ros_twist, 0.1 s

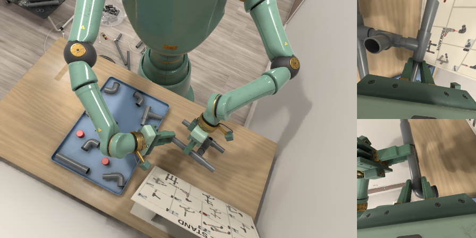R 557 14 127, -31 83 -47, 44 -32 -84, 25. L 597 84 131, 44 -32 -84, 68 -48 55, 20. Base. Camera 802 -47 921, -37 11 -92, -3 99 12

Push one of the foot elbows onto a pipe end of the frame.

right_twist: {linear: {x: -0.002, y: -0.007, z: 0.000}, angular: {x: 0.00, y: 0.00, z: 0.00}}
right_gripper: {position: 0.000}
left_twist: {linear: {x: 0.005, y: 0.002, z: 0.003}, angular: {x: 0.04, y: -0.01, z: 0.04}}
left_gripper: {position: 0.000}
cmd_vel: {linear: {x: 0.000, y: 0.000}, angular: {z: 0.00}}
